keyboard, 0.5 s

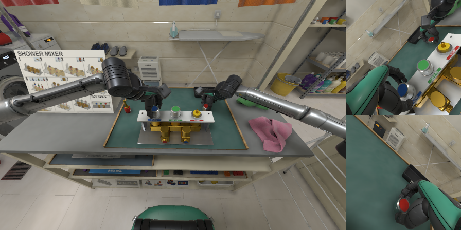R 177 424 449, 0 100 0, -8 0 100, 33, tips 15 21 124, 25 69 125, 6 70 125, -10 42 56, -22 42 51. L -73 323 323, 0 100 0, -31 0 -95, 42, tips 15 -18 124, 24 -75 125, 6 -75 125, -10 -40 67, -21 -39 60. Base. Head 1 39. Camera 451, 0 74 68, 100 0 0

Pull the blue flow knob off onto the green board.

R> s1 z22 thumb 0 -12 0 index 0 12 0 middle 0 12 0 ring 0 -2 6 little 0 0 3 L> x25 thumb 0 -3 0 index 0 8 0 middle 0 5 0
